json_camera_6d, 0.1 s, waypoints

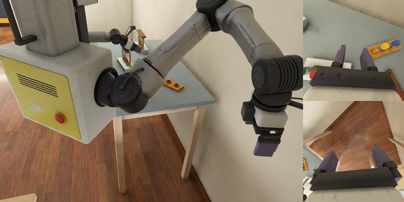R 267 84 503, 10 79 61, -17 61 -77, 94. L -91 -345 1328, 74 27 62, 41 54 -73, 42. Base. Camera 658, 5 -81 -58
{"right": {"position": [0.267, 0.084, 0.503], "rotation": [0.981, 0.024, -0.194, -0.168, 0.614, -0.771], "gripper": 0.094}, "left": {"position": [-0.091, -0.345, 1.328], "rotation": [0.535, -0.794, -0.287, 0.412, 0.542, -0.732], "gripper": 0.042}, "base": [0.000, 0.000, 0.000]}

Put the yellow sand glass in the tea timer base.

{"right": {"position": [0.267, 0.084, 0.503], "rotation": [0.981, 0.024, -0.194, -0.168, 0.614, -0.771], "gripper": 0.094}, "left": {"position": [-0.053, -0.322, 1.297], "rotation": [0.538, -0.789, -0.296, 0.398, 0.547, -0.736], "gripper": 0.042}, "base": [0.000, 0.000, 0.000]}
